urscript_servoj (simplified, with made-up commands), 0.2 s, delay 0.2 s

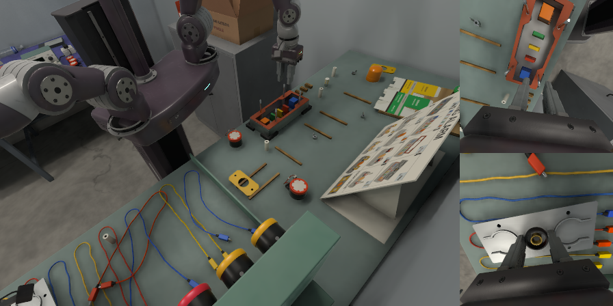R joints 81 56 18 62 0 44 21, 139 -692 40, 0 0 -100, 98 -21 0, 46. L joints 18 11 29 114 1 26 62, 355 279 138, 0 0 -100, -99 17 0, 29. Torso joints 763. Base. Camera 605 -452 618, -41 51 -75, 86 49 -13
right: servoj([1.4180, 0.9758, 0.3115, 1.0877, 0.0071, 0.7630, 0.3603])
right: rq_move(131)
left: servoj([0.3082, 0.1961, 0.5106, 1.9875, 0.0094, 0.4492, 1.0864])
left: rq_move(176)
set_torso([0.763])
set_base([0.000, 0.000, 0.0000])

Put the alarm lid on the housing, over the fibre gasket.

right: servoj([1.3239, 0.6164, 0.4982, 1.4885, 0.0046, 0.5354, 0.2304])
right: rq_move(159)
left: servoj([0.5438, 0.2634, 0.5363, 1.9442, 0.0032, 0.3995, 1.1236])
set_base([0.000, 0.000, -0.0001])
